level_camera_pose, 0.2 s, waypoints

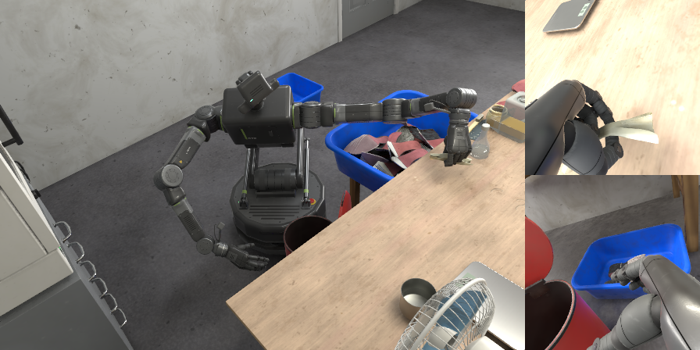R -195 1361 1111, 71 53 46, 54 0 -84, 93, tips 15 -7 125, 21 100 126, 4 101 125, -13 102 122, -27 100 105. L 506 986 1128, -12 99 7, 12 -6 99, 0, tips 18 -41 104, 20 -54 106, 6 -44 65, -10 -42 57, -22 -42 52. Camera 1793, -8 64 76, 99 13 0
R451840528571553546554500416093t500500500i500500500m500500500r500500500l500500500 L627747532488599507512494599000t500500500i500500500m500500500r500500500l500500500

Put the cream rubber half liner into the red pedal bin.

Rt500501500i500502500r500499500l500502500 L612744529492598517527486595000t502487492i502513491m500499499r499499499l500499499
